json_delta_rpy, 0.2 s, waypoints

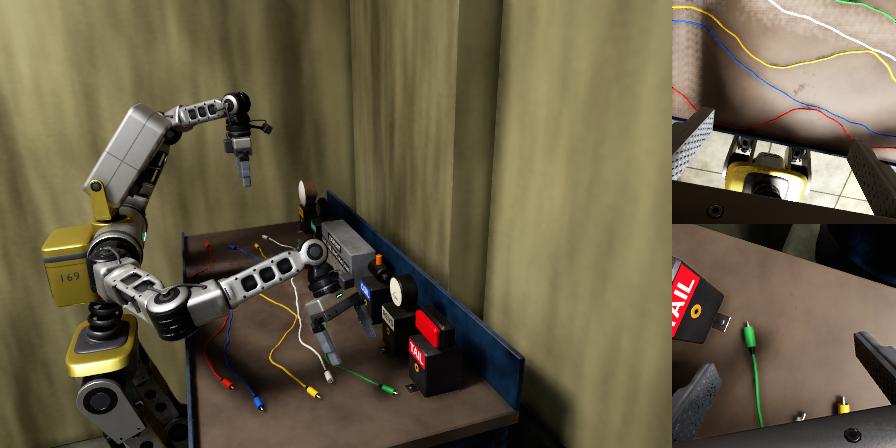R 529 -539 128, 28 -42 -86, -84 -55 0, 110. L 402 39 367, 0 0 -100, 1 -100 0, 110. Base. Camera 256 -1379 699, 27 91 -33, 95 -30 -4

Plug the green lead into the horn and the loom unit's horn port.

{"right": {"position": {"x": 2.0, "y": 0.1, "z": -2.6}, "rotation": {"roll": 0.3, "pitch": -0.3, "yaw": 0.0}, "grip": 0.69}, "left": {"position": {"x": 9.0, "y": 14.4, "z": -12.7}, "rotation": {"roll": -0.5, "pitch": -0.6, "yaw": 5.0}, "grip": 0.64}, "base": {"forward": -0.1, "left": -0.1, "turn_left": 0.0}}
